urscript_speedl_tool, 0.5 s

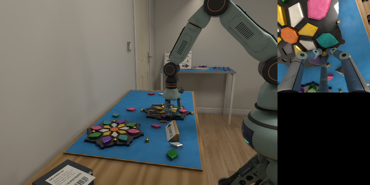R 170 392 960, 1 100 0, 16 0 -99, 13, tips 0 -14 147, 12 7 147, -12 7 147. Base. Camera 433, -1 26 96, 100 3 0

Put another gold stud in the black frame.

speedl(in_tool([-0.001, 0.001, 0.004, 0.00, 0.00, 0.00]), a=5)
rq_move(255)
set_thumb([0.000, 0.002, -0.003])
set_index([0.000, 0.000, 0.000])
set_middle([0.000, 0.000, 0.000])
set_base([0.000, 0.000, 0.000])
